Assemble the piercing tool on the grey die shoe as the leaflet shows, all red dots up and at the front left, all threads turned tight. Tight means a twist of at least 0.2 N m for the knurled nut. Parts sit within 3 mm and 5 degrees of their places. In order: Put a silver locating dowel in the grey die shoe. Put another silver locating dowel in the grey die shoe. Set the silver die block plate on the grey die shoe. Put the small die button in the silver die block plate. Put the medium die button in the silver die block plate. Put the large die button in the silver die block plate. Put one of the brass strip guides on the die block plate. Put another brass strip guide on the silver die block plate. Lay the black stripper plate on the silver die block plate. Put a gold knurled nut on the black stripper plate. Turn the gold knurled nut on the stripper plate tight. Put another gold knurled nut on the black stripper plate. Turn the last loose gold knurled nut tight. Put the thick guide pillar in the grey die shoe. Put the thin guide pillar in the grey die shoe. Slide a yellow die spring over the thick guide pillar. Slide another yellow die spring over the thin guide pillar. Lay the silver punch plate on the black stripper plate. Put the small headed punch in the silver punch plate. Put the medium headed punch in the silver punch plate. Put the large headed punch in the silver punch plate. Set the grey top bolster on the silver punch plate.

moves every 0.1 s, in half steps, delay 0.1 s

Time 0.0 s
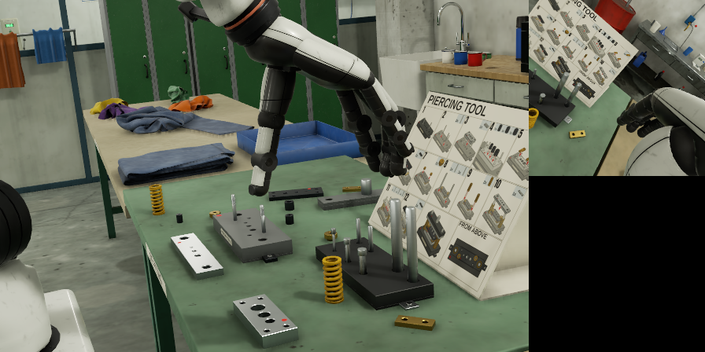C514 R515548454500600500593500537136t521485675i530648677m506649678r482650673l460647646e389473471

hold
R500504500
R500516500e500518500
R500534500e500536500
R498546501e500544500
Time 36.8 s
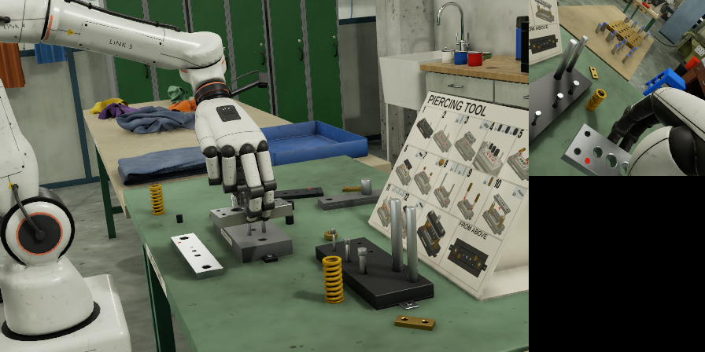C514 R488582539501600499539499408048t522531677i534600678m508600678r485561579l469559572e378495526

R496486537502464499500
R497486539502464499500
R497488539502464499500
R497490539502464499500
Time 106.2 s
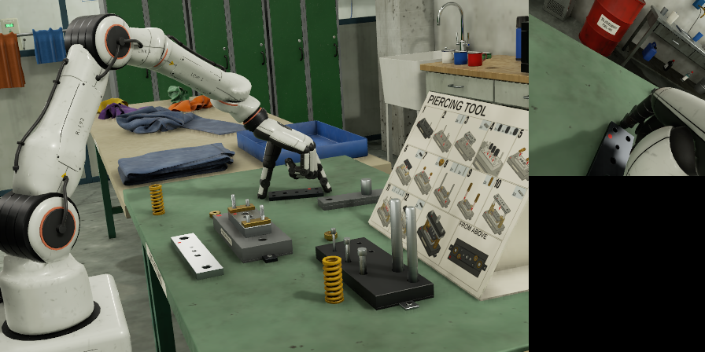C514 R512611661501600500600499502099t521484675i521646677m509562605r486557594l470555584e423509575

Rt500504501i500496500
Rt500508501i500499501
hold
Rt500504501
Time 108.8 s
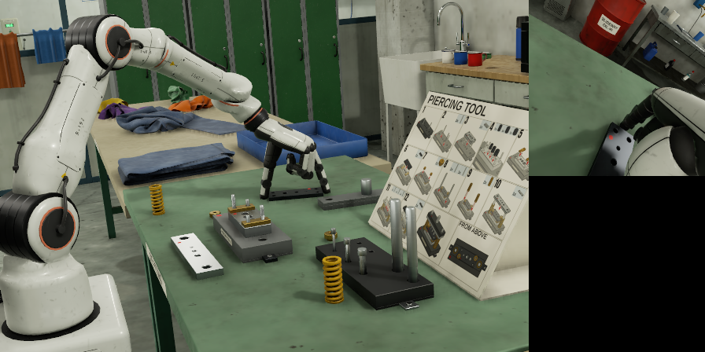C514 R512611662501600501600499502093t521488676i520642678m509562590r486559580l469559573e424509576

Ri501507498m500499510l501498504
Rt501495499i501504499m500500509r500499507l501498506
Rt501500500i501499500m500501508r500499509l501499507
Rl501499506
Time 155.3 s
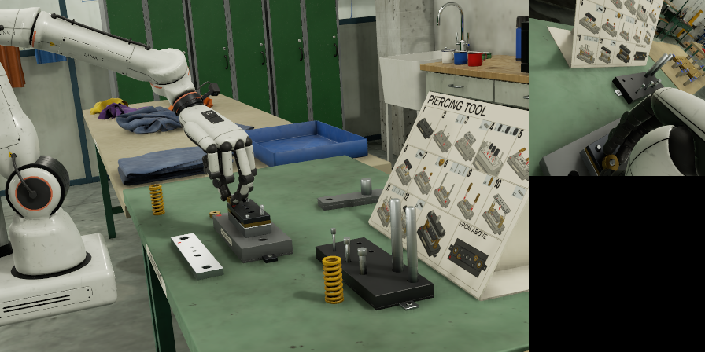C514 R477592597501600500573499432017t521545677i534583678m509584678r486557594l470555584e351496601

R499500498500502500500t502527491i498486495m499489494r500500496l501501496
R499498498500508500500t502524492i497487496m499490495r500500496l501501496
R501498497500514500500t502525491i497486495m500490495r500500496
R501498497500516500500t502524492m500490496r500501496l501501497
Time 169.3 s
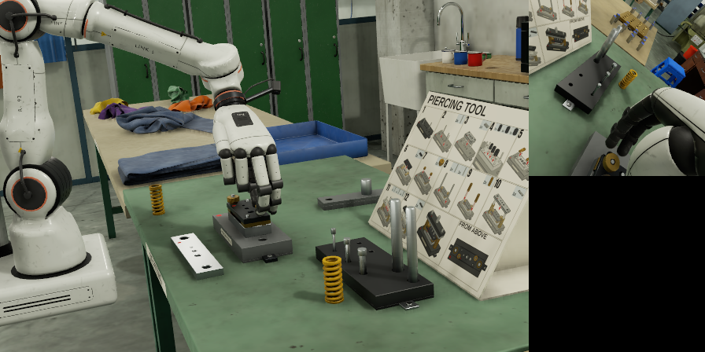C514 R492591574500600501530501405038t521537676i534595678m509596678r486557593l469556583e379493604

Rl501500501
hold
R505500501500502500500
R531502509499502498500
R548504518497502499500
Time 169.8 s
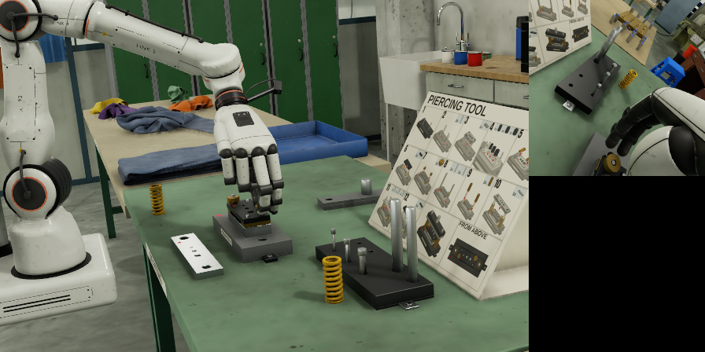C514 R493591574500600501529501404038t521537676i534595678m509596678r486557594l470556584e380493604

R526504529
R492502530
R466496513
R457498495502500499500
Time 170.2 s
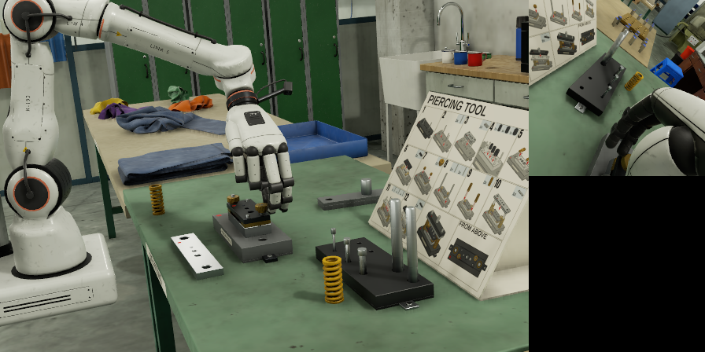C514 R497592580501600499529499404039t521537676i534595678m510598679r486557594l470556584e385494605

R451502487
R448500487m498490497
R451498485m499490497
R460502480i498492499m500497499
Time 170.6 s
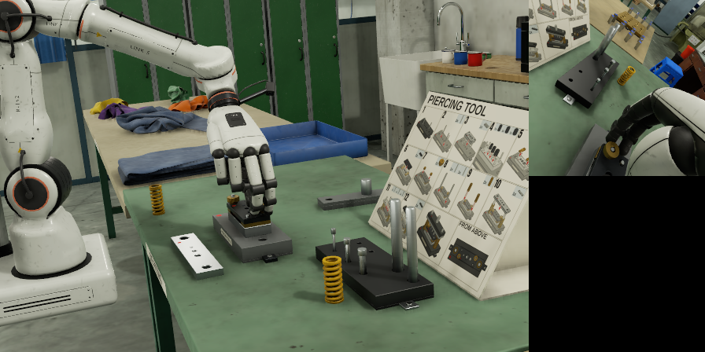C514 R488592577501600500529499404041t521537676i536603679m509595678r486557594l470556584e376493604

R484502470i498491498m500501500
R508500463
R525498464i499500500m500502501
R534498475i500502501
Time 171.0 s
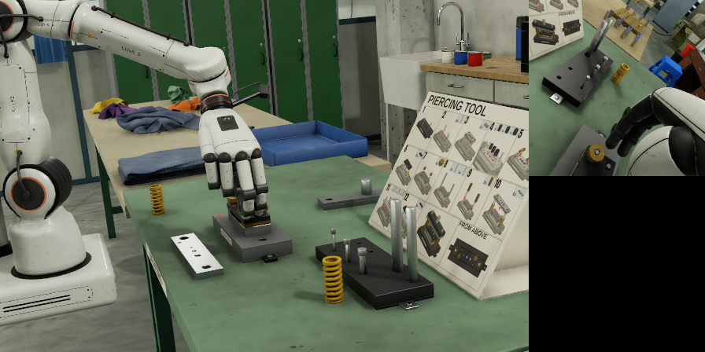C514 R486592570501600501529500404037t521537676i533594677m509595677r486557594l470556584e373493604

R540500493
R542500508
R544498516t506503500
R545498520t510508500
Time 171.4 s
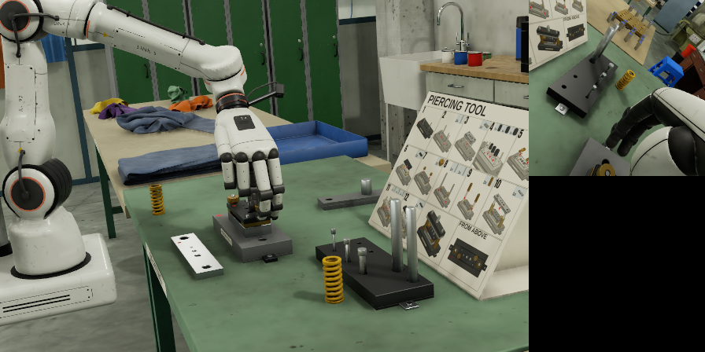C514 R494592569500600501529501404046t514528677i533596678m509596678r486557594l470556584e381493604

R531498528t509512499
R510498541t503506500
R493498544t499500500
R479498536
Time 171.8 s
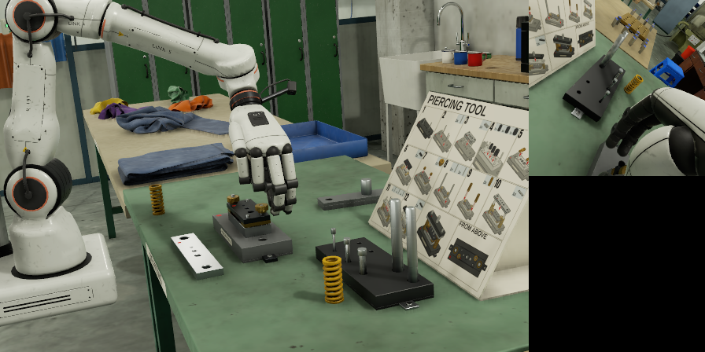C514 R500592576500600500528500404035t524539677i533596678m509596678r486557594l470556584e387494605

R466500513t498498500
R457500495
R450502486m499494498
R448500487m499490497
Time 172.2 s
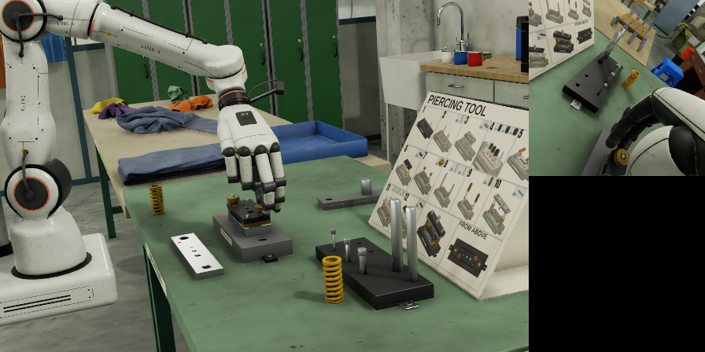C514 R493592578501600500529499404041t522537677i533596678m510604680r486557594l470556584e381493605

R453500484m499490497
R459502478i498492498m500497499
R483500471i498490498m500501501
R509498464i500496499m500503501
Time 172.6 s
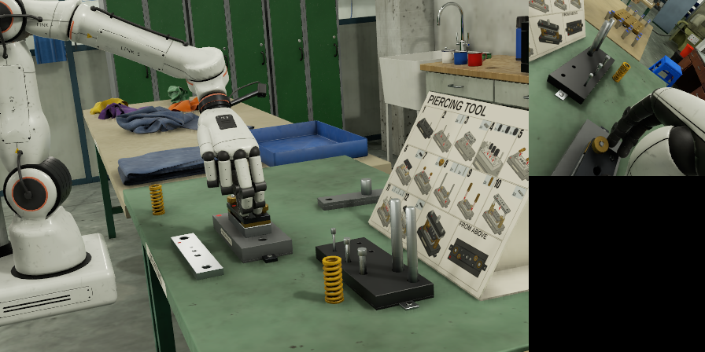C514 R484592574501600500529500404036t522537677i533596678m509593677r486557594l470556584e372493604

R525500464i501500500
R533500473i500502500m500501500
R539500491
R544498507
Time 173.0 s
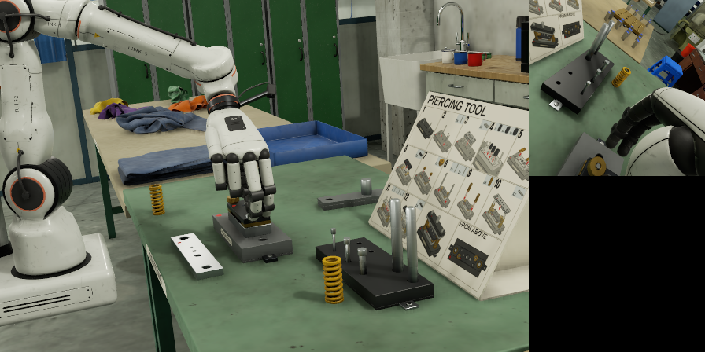C514 R490592568500600501529501404039t520536677i534595678m509596678r486557594l470556584e377493604

R545498517
R544498523t510508499
R531498528t509512499
R511500538t503506499
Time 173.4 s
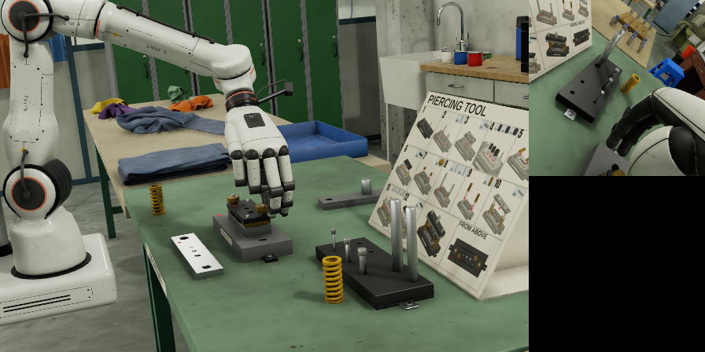C514 R499592572500600500529500404038t522536677i533596678m509596678r486557594l470556584e385494604

R493498544t499500500
R479498536
R466498513
R457500495
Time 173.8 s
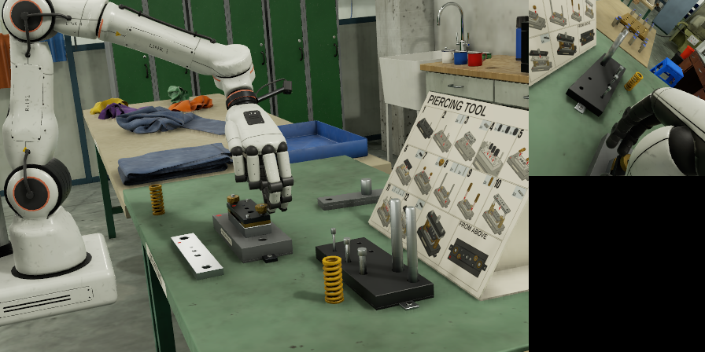C514 R497592580501600499529499404038t522538676i533596678m509599679r486557594l470556584e385494605

R449502489
R448502487m499490497
R453500484i500498500m499490497
R460502480i499492499m500496499
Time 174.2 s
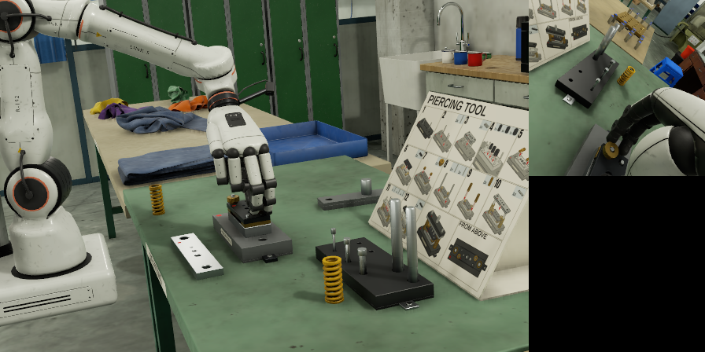C514 R488592577501600500529499404040t522538676i535604679m509595677r486557594l470556584e376493604

R484500470i499490499m500501501
R508500463
R525500464i499500500m500502501
R534500475i500502500m500501500
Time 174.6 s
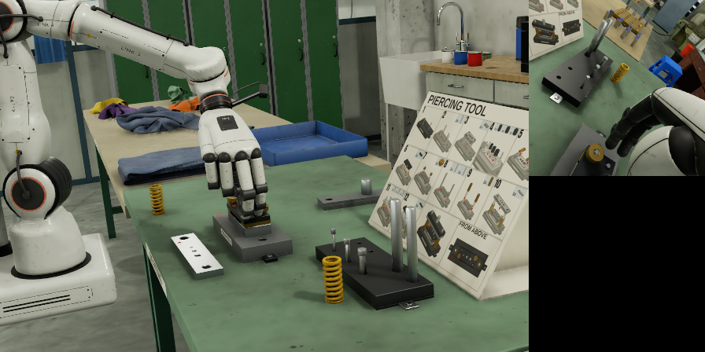C514 R486592570501600501529500404035t522538676i534593678m509595678r486557594l470556584e373493604

R540498493
R542498508
R544498516
R545498520t510508500
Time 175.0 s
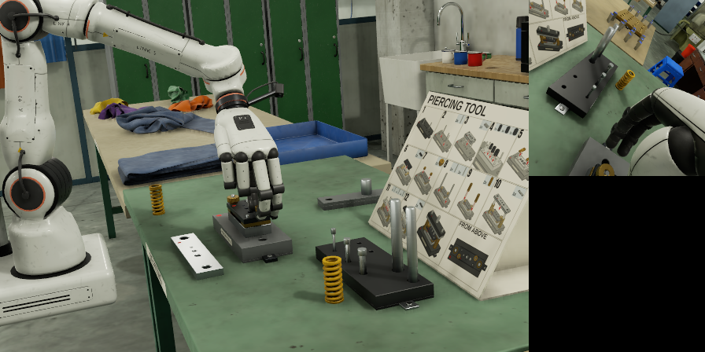C514 R494592569500600501529501404045t513529677i534595678m509596678r486557594l470556584e381493604

R531500528t509511499
R513500534
R504498526t499500500
hold
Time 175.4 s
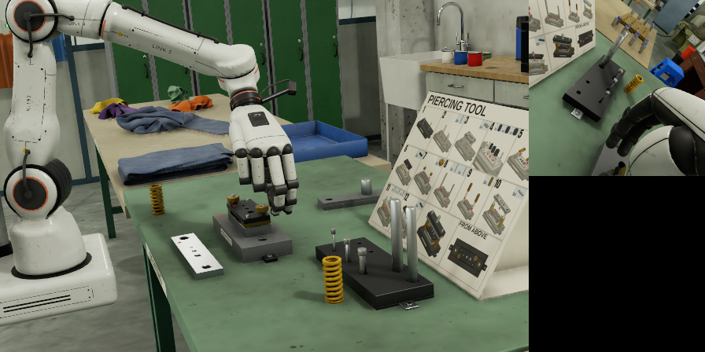C514 R500592575500600500528500404035t524539676i534595678m509596678r486557594l470556584e387494604

hold
Rt499499500
Rt499499500
hold
R498498501
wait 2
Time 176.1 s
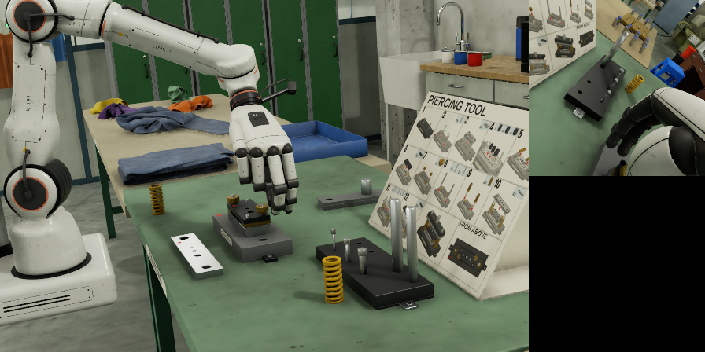C514 R500592576501600500529500404037t522537677i534595678m509596678r486557594l470556584e387494605

R497498502
R489498516
R479498527500498500500
R469498514
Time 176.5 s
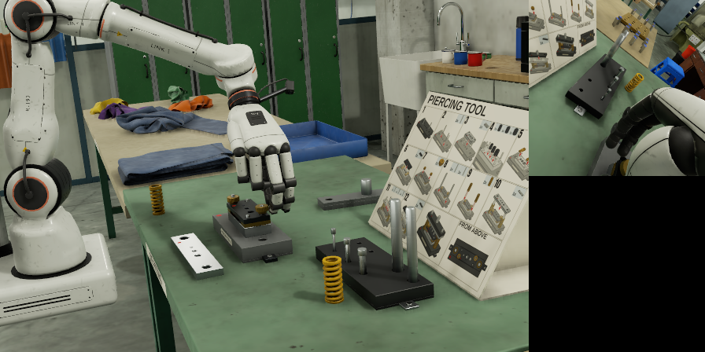C514 R498592578501600500529500404037t522537677i534595678m509596678r486557594l470556584e386494605

R459500497
R451502487
R449500489m499490498
R454500485m499490498
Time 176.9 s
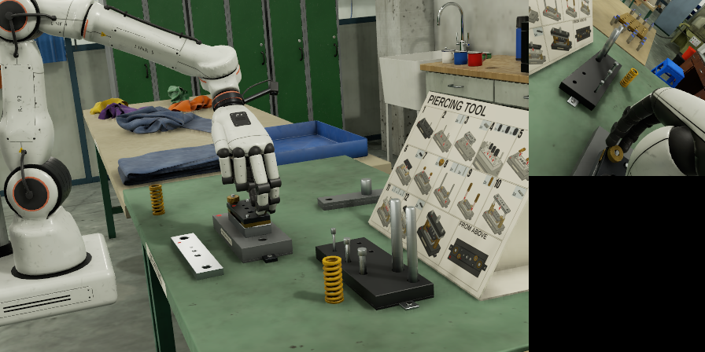C514 R490592578501600500530499405042t521537677i535600679m509600679r486557594l470556584e378493604

R457502479i498492499m500496499
R480500470i498490499m500501500
R508498463i499495499
R527500463i500499500
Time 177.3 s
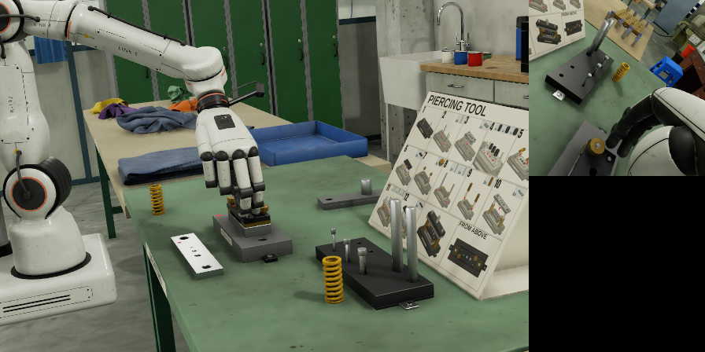C514 R484592572501600500530500404036t521537677i533594678m509594678r486557594l470556584e371493604

R533500473i500502500m500501500
R539500491
R542498508
R544498516
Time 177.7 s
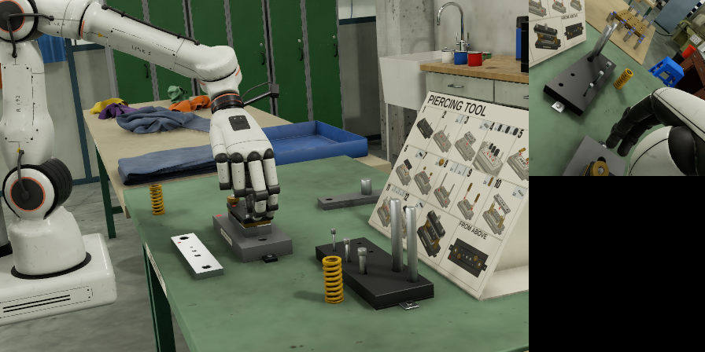C514 R492592568500600501529501404041t515533677i533596678m509596678r486557594l470556584e379493604

R545500520t510507500
R532500527t510511499
R514498538t504507499
R493498544t499501500
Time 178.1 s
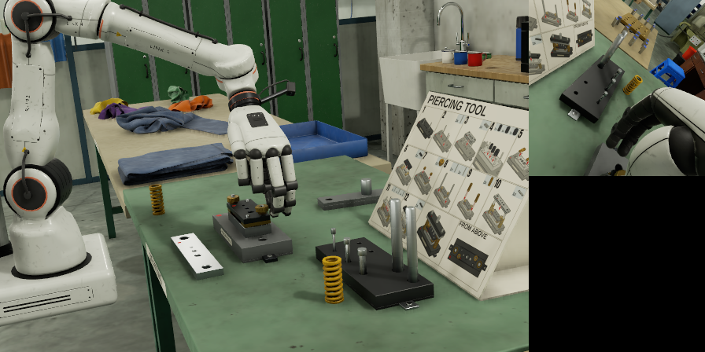C514 R499592574500600500529500404036t524538677i533596678m509596678r486557594l470556584e386494604

R479498536t498499500
R467498515t498498500
R459500497
R451502487t499499500
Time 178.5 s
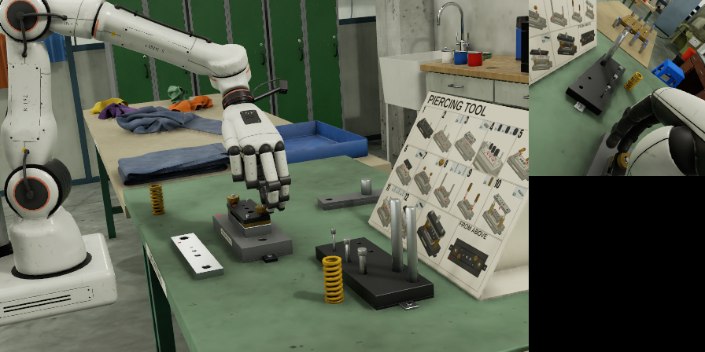C514 R495591579501600499530499405040t522538676i533596678m510603679r486557594l470556584e383493605

R448502487m499490498
R453500484i500498500m499490498
R457502479i498492499m500496499
R480500470i498490498m500501500
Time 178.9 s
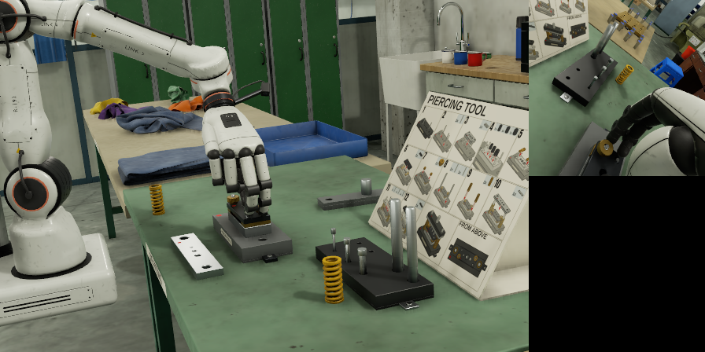C514 R486592576501600500530500405039t521537676i534601679m508594678r486557594l470556584e373493604

R506498464i499495499
R525500464i501500500
R533500473m500501500
R541500490i500502500
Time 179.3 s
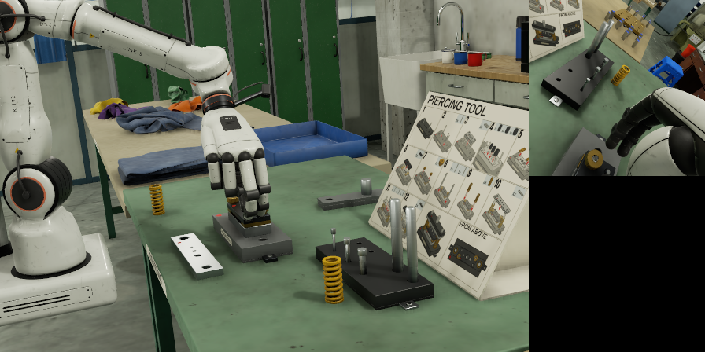C514 R488592569500600501530500404036t521537676i534594678m509595678r486557594l470556584e374493604

R544498507i500501500
R544498516
R543498521t510507500
R531498528t510512499
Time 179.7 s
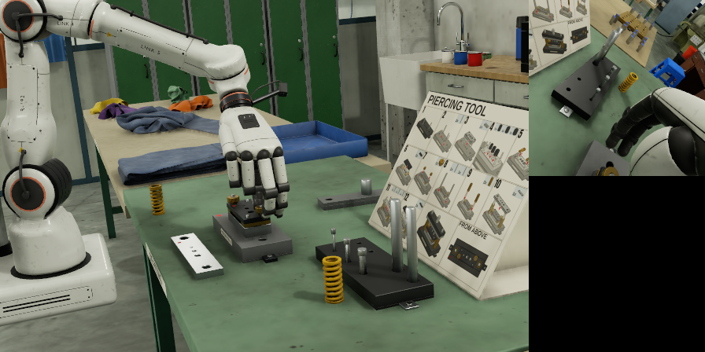C514 R496592570500600500530500405045t518529677i534596678m509596678r486557594l470556584e383493604

R514500538
R495498543t499501500
R480498537t497498500
R466498518
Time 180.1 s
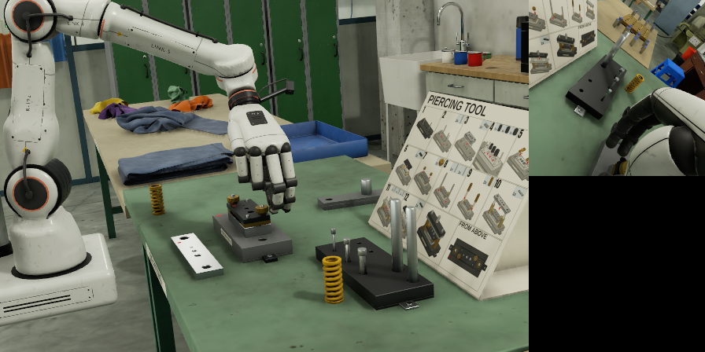C514 R498592578500600500529500404036t523539676i534596678m509596678r486557594l470556584e386494605

R459500497
R450502486m499494499
R447502485m499490498
R451500485m499490497
